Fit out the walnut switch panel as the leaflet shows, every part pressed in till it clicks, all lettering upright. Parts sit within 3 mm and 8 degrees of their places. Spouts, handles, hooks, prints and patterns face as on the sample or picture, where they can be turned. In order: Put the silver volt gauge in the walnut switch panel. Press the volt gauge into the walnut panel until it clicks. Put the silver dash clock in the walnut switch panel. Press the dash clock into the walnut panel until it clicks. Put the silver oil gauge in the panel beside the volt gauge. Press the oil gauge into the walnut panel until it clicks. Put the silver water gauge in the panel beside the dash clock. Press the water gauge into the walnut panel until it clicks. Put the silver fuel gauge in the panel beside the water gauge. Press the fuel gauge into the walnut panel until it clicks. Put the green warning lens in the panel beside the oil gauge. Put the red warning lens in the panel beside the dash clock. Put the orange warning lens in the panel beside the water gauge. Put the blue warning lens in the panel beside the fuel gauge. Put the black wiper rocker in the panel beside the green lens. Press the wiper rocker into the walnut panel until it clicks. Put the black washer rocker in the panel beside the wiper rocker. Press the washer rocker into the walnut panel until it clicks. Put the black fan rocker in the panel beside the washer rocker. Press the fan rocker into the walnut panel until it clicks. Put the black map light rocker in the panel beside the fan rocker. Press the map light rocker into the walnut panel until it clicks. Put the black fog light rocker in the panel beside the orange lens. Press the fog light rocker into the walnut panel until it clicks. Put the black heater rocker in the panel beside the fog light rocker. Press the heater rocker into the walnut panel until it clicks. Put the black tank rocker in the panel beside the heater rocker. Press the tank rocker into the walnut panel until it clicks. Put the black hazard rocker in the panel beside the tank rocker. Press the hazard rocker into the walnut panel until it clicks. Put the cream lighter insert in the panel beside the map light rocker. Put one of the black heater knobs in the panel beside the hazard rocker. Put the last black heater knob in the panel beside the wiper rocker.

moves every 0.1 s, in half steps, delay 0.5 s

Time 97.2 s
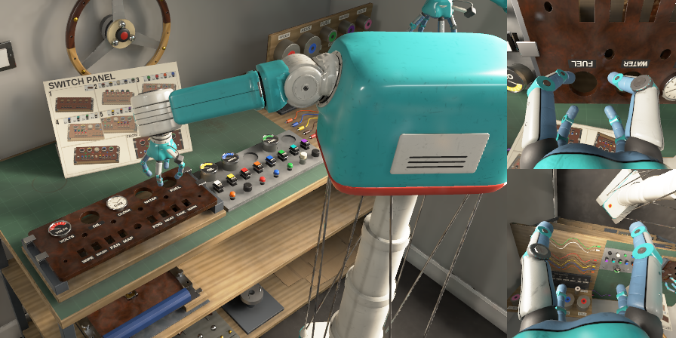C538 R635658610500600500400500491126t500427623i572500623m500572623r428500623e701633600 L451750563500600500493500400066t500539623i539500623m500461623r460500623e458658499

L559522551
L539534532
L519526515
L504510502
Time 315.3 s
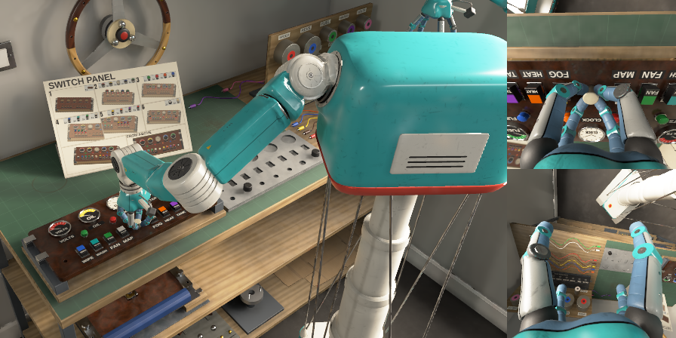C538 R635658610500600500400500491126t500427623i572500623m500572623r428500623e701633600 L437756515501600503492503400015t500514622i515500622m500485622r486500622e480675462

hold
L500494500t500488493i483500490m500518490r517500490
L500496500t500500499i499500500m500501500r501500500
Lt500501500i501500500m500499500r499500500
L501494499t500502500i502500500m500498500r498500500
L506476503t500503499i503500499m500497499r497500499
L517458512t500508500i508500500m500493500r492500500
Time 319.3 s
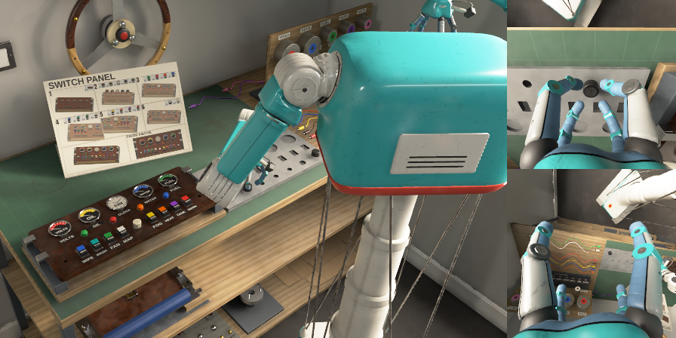C538 R635658610500600500400500491126t500427623i572500623m500572623r428500623e701633600 L512764572501600500493500400038t500525623i525500623m500475623r475500624e493707502

L499498499t500497500i496500500m500504500r505500499
L497500500t500496500i495500500r506500499
Lm500504500r506500500
Lt500496500i495500500m500505500r505500500
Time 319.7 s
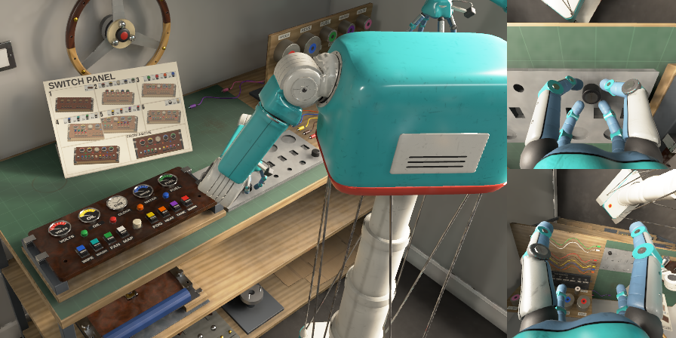C538 R635658610500600500400500491126t500427623i572500623m500572623r428500623e701633600 L512768573500600500493500400038t500525623i525500623m500475623r475500624e494708502

Lt500496500i495500500r505500500
Lt500496500i495500500m500505500r505500500
Lt500496501i500500499m500505500r500500499
L501496499t500498500i495500498m500504499r505500498
L501490499t500493496i486500493m500511494r514500493
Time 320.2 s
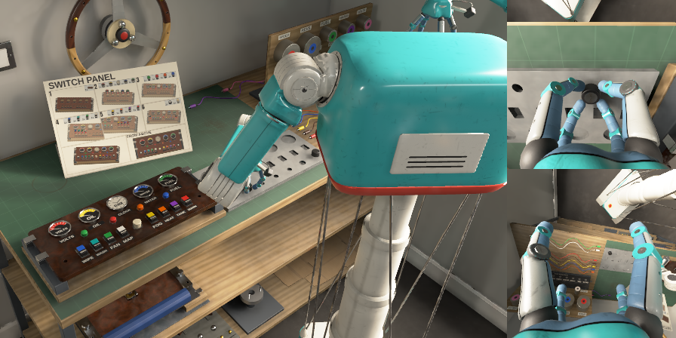C538 R635658610500600500400500491126t500427623i572500623m500572623r428500623e701633600 L511768573500600500493500400031t500522623i521500623m500478623r480500623e494707502

L499478499t500487492i479500489m500519489r521500489
L496460496t500486492i478500488m500520488r522500488e496496496
L490446493
L474436481m500519489
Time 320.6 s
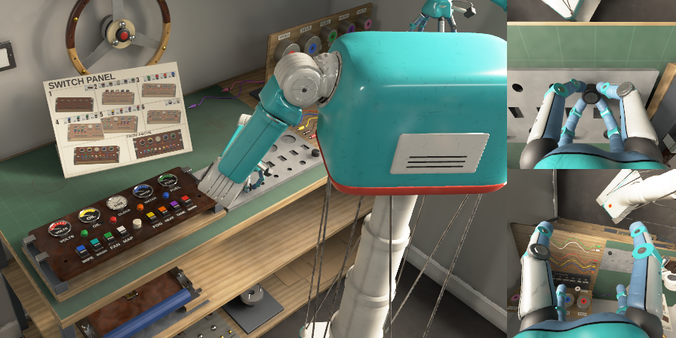C538 R635658610500600500400500491126t500427623i572500623m500572623r428500623e701633600 L511768573500600500493500400024t500519623i519500624m500482624r482500624e494707502

L454430466
L440438457
L432448451
L426464448
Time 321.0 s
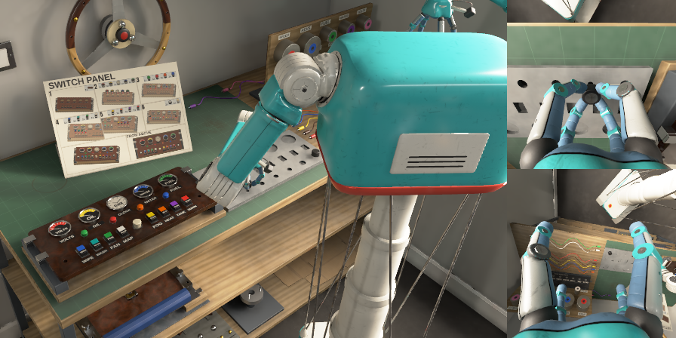C538 R635658611500600500400500491126t500427623i572500623m500572623r428500623e701633600 L511764573500600500493500400021t500518622i518500623m500483623r483500623e493707502

L422476447500500497500
L418490445
L422504447e494466445
L440518460
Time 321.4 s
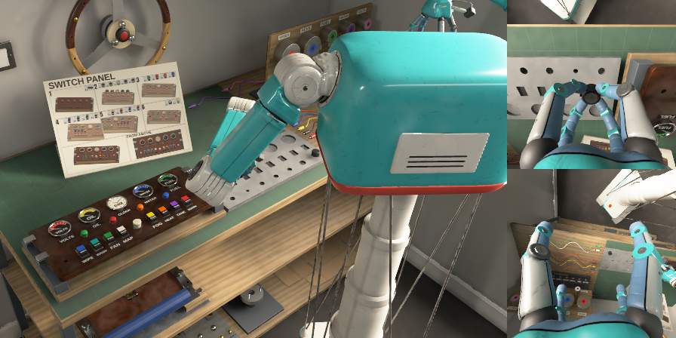C538 R635658611500600500400500491126t500427623i572500623m500572623r428500623e701633600 L502750566500600500493500400021t500518622i518500623m500483622r484500623e486701495

L461526473
L481520485
L496510496
L501504499
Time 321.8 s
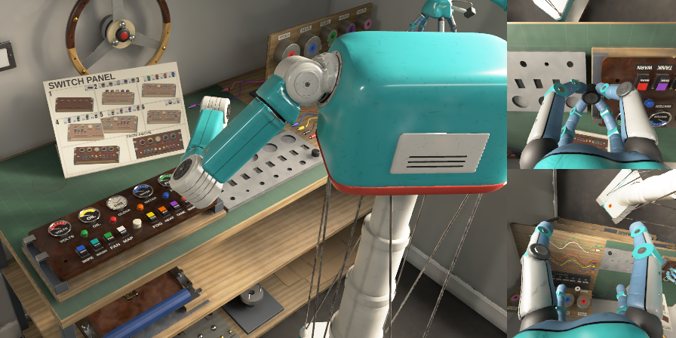C538 R635658610500600500400500491126t500427623i572500623m500572623r428500623e701633600 L482745553502600500493501400021t500518622i518500623m500483622r484500623e480689479

L500502500
hold
hold
hold
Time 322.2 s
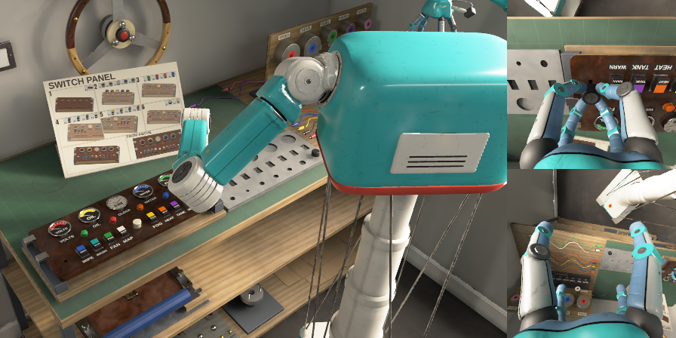C538 R635658610500600500400500491126t500427623i572500623m500572623r428500623e701633600 L475749548502600500493501400021t500518622i518500623m500483622r484500623e481688476

hold
L504502499
L507508499499500501500
L504508499
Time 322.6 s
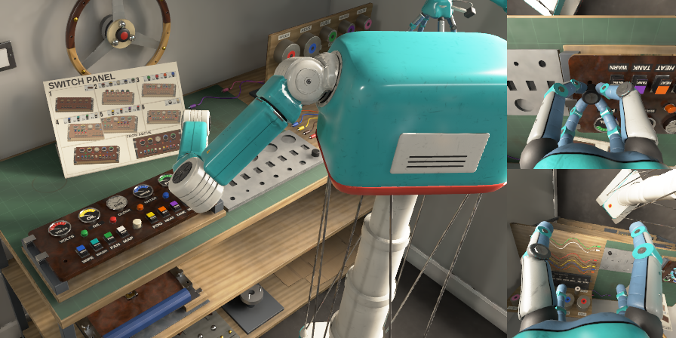C538 R635658610500600500400500491126t500427623i572500623m500572623r428500623e701633600 L475750549502600500493500400021t500518622i518500623m500483622r484500623e481689476

L500504500
L500504500
L501506499
L501508499i479501489
L500508500
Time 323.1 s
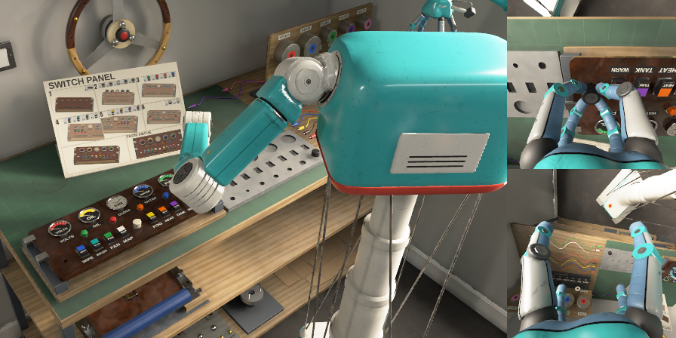C538 R635658610500600500400500491126t500427623i572500623m500572623r428500623e701633600 L476752548501600500493500400021t500518622i518500623m500483622r484500623e481689477

L500506500
hold
hold
hold
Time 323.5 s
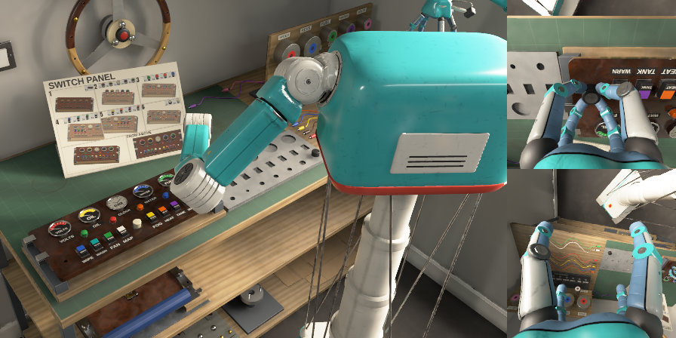C538 R635658610500600500400500491126t500427623i572500623m500572623r428500623e701633600 L476753548501600500493500400021t500518622i518500623m500483622r483500623e482690477

L499504499t500481488i471501482m500527482r529501481
L499512499t500478486i468501479m500530479r532501478
L501516499i468501478m500531478r532501477
L501516499i468501478r532501477
L501522499i468501478r532501477
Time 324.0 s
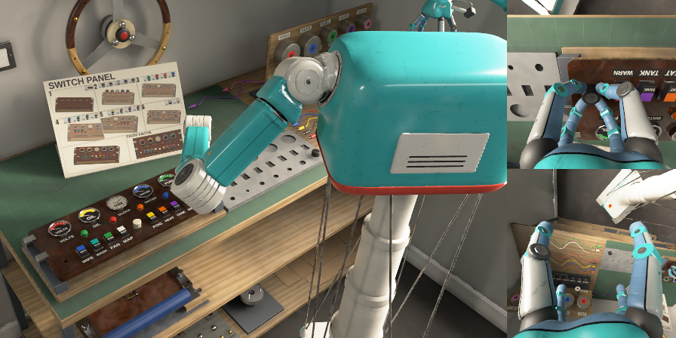C538 R635658610500600500400500491126t500427623i572500623m500572623r428500623e701633600 L476755549501600500493500400021t500518622i518500623m500483622r484500623e482690477

L501526499t500479487
hold
L500522497
L500512497
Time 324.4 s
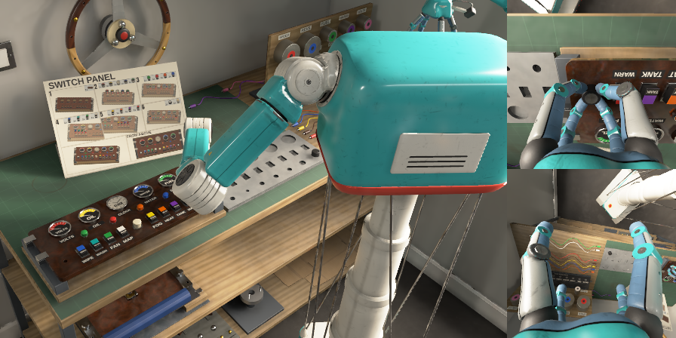C538 R635658610499600500400499491126t500427623i572500623m500572623r428500623e701633600 L476757549501600500493500400020t500517622i517500622m500483622r484500622e483691477

L500502497
L501502499
hold
hold
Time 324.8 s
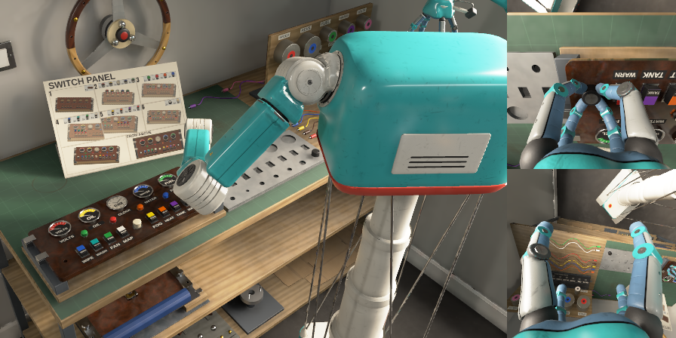C538 R635658610499600500400499491126t500427623i572500623m500572623r428500623e701633600 L476757549500600500493500400020t500517622i517500622m500484622r484500622e483691478

hold
L500498497
L500492497
hold
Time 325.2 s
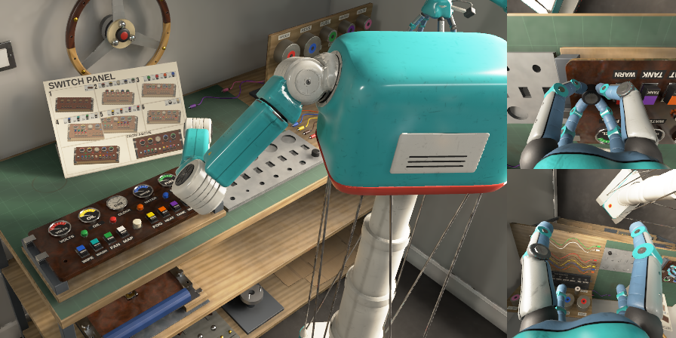C538 R635658610500600500400500491126t500427623i572500623m500572623r428500623e701633600 L476757549501600500493500400020t500517622i517500622m500484622r484500622e483691478

hold
hold
L501496499t500489495i482500491m500517491r518500491
Lt500501500i499500500m500501500r501500500
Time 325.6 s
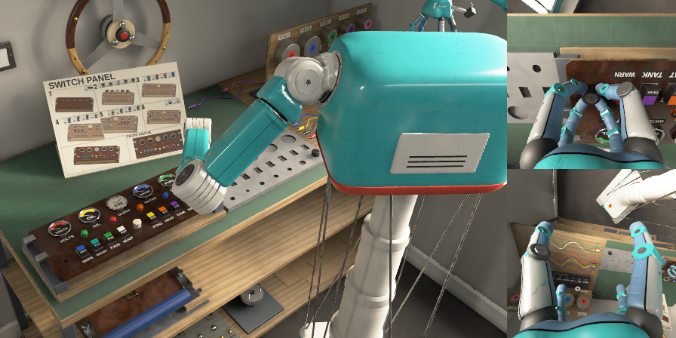C538 R634658611500600500400500491126t500427623i572500623m500572623r428500623e701633600 L476757549501600500493500400020t500517622i517500622m500483622r484500622e482691477

Lt500501500i501500500m500499500r499500500
L501494499t500502500i502500500m500498500r498500500
L503476500t500503499i503500499m500497499r497500499
L511456506t500503499i503500499m500497499r497500499
L533450524t500502500i504500500m500496500r497500499
L554454542t500502501m500496501r496500501
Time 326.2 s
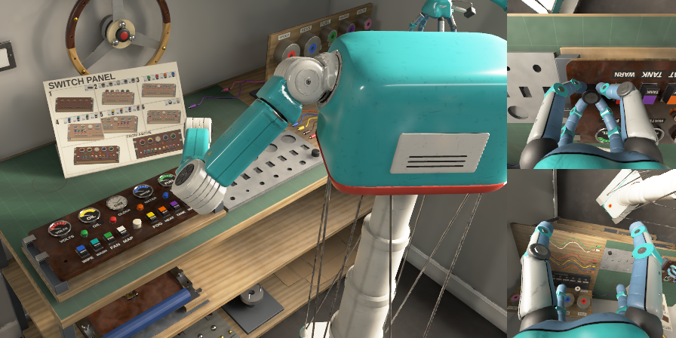C538 R635658610500600500400500491126t500427623i572500623m500572623r428500623e701633600 L476756549501600500493500400023t500519622i519500623m500482623r482500623e482691477

L566462553t500502501i503500501r496500501
L571468554t500502501
L572470556m500499500
L572470556m500499500e492514576
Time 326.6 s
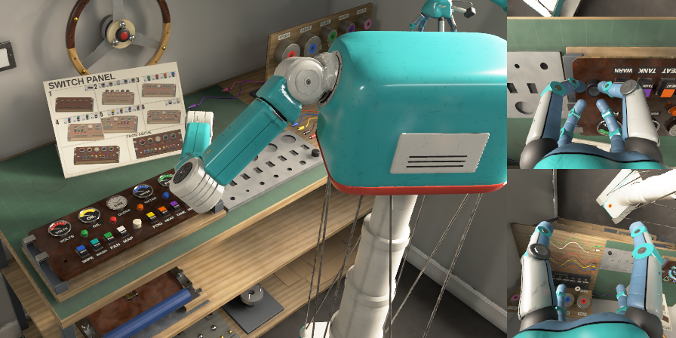C538 R635658610500600500400500491126t500427623i572500623m500572623r428500623e701633600 L478750550501600500493500400030t500522622i522500622m500479622r479500622e481689477

L574470554t500501500e475494584
L571472551e469482590
L571472554e473478597
L569470553e485478600
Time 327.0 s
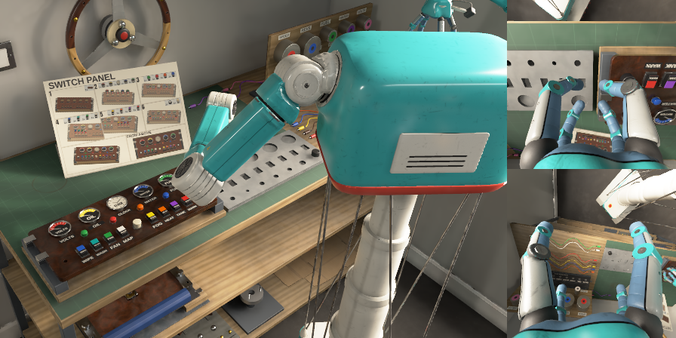C538 R635658611500600500400500491126t500427623i572500623m500572623r428500623e701633600 L493743562501600500493500400035t500524623i525500623m500476623r475500623e481694488

L565472548e493478595
L555476541e499480581
L530486523e502488545
L510494507
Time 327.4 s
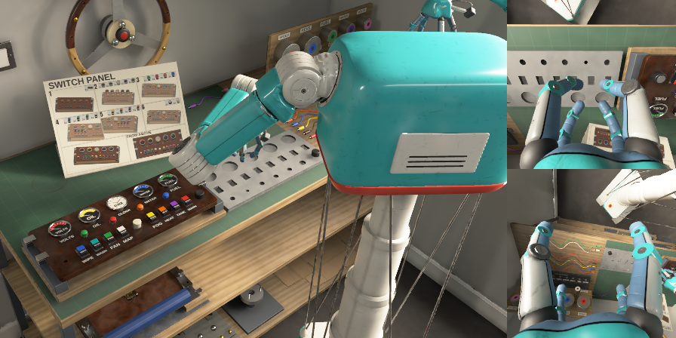C538 R635658611500600500400500491126t500427623i572500623m500572623r428500623e701633600 L509737574500600500493500400037t500525623i525500623m500475623r475500623e477695507

hold
hold
L500498497
R500508500e500512500 L501508499e497506500
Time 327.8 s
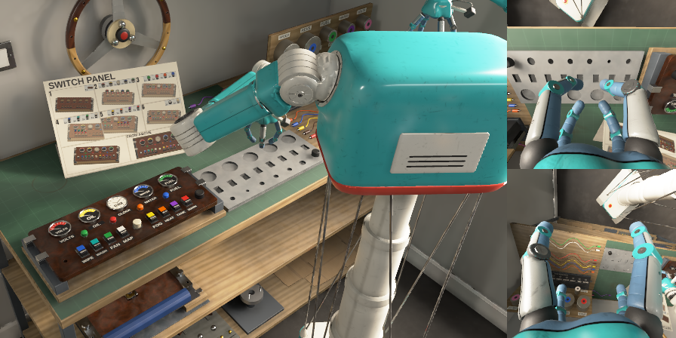C538 R635658611500600500400500491126t500427623i572500623m500572623r428500623e701633600 L522731585500600500493500400037t500525623i525500623m500475623r475500623e475690528

R500524497e500528500 L499524499e496520501
R500538497e500542500 L499538499e494532500
R501546499e500548500 L500546497e496536498
R500544500e500546500 L501544499e497536500
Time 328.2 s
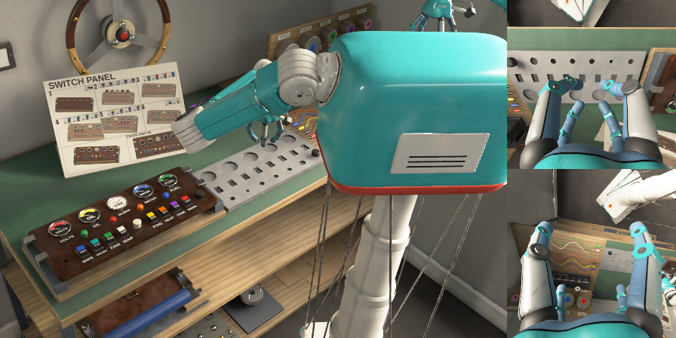C538 R635658610500600500400500491126t500427623i572500623m500572623r428500623e701633600 L522731585501600500493500400037t500525623i525500623m500475623r475500623e476689530

R499538499e500540500 L500538500e496534501
R500536497e500538500 L499536499e496534501
R500530497e500536500 L500530497e494532503
R500514497e497526500 L501516499e494524506
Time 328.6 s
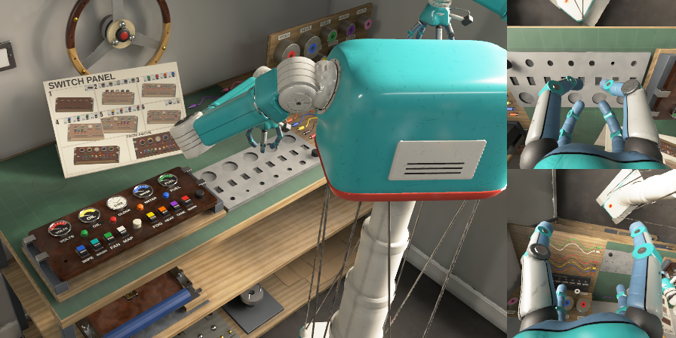C538 R635665611500600500400500491126t500427623i572500623m500572623r428500623e701639600 L522738585501600500493500400037t500525623i525500623m500475623r475500623e475693530

Le496508504
hold
hold
hold
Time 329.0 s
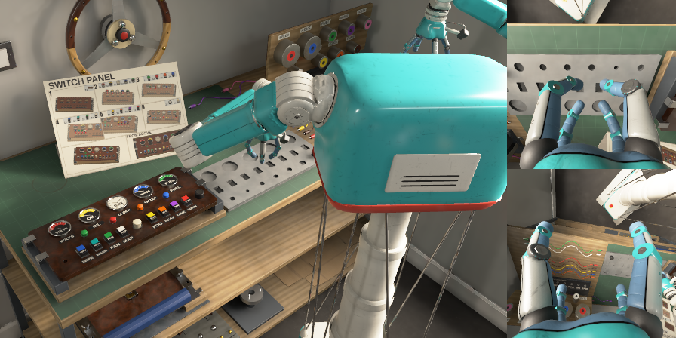C538 R635674610500600500400500491126t500427623i572500623m500572623r428500623e701648600 L522748585501600500493500400037t500525623i525500623m500475623r475500623e474701530

R501500499 L504498502
L526504519
L551510540
L569512553
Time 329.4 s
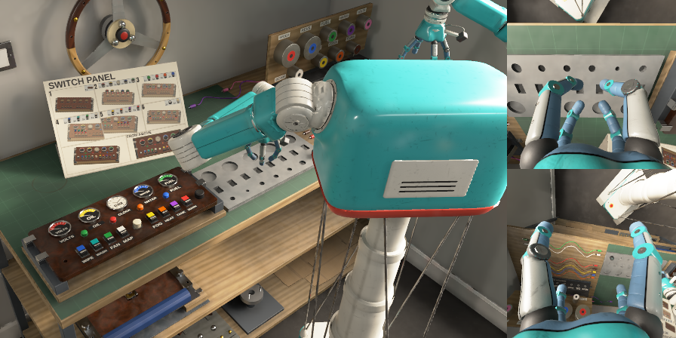C538 R634675610499600500400500491126t500427623i572500623m500572623r428500623e700651600 L522749585501600500493500400037t500525623i525500623m500475623r475500623e473704531

L576514560
L578514562
L579514560
L579514560
